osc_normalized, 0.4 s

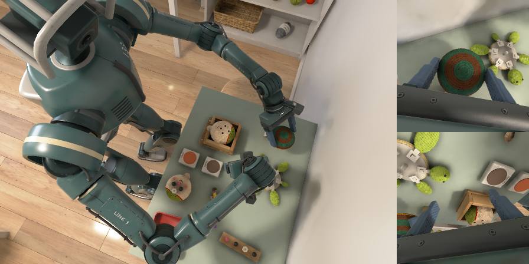R 481 -95 98, -12 34 -93, -94 -35 -1, 92. L 614 32 86, 45 -42 -79, -69 -72 -1, 82. Base. Camera 385 -347 946, -7 37 -93, 99 17 0

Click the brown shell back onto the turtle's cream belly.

[-0.466, -0.259, 0.141, -0.005, 0.001, -0.004, -0.99, -0.114, -0.124, -0.035, -0.001, 0.011, -0.011, -0.33, 0.000, 0.000, 0.000]
